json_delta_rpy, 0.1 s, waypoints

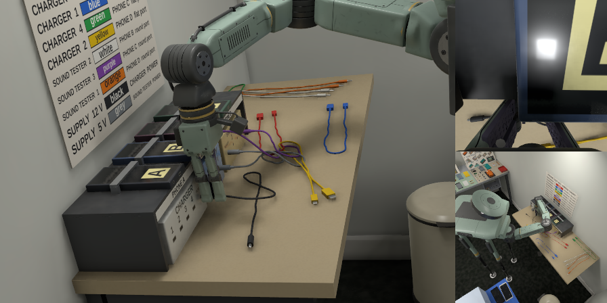R 424 457 848, -1 -1 -100, 72 -70 0, 9. Base. Camera -564 892 1360, 83 -40 -38, -49 -86 -17

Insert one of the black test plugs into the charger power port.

{"arm": {"position": {"x": 7.5, "y": 7.6, "z": 0.3}, "rotation": {"roll": 0.5, "pitch": -0.2, "yaw": -0.7}, "grip": 0.00}, "base": {"forward": 0.6, "left": 0.2, "turn_left": 0.0}}
